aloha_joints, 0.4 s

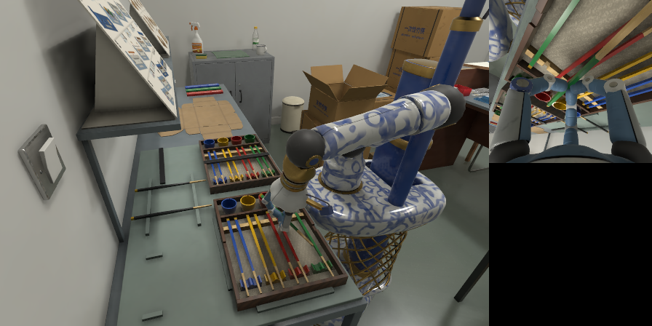R joints -97 49 -86 102 35 78 -10, 391 225 74, 3 -27 -96, 97 24 -4, 3, tips 0 -14 132, 7 5 131, -5 5 131. Torso joints 418. Base. Camera 608 693 569, -21 -81 -54, -97 25 0
[-1.700, 0.863, -1.500, 1.783, 0.606, 1.365, -0.178, 0.02, 0.000, -0.014, 0.132, 0.007, 0.005, 0.131, -0.005, 0.005, 0.131, 0.418, 0.000, 0.000, 0.000]

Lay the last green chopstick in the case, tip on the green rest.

[-1.745, 0.966, -1.493, 1.750, 0.701, 1.481, 0.111, 0.00, 0.000, -0.002, 0.123, -0.004, -0.002, 0.121, 0.001, -0.007, 0.124, 0.418, 0.000, 0.000, 0.000]
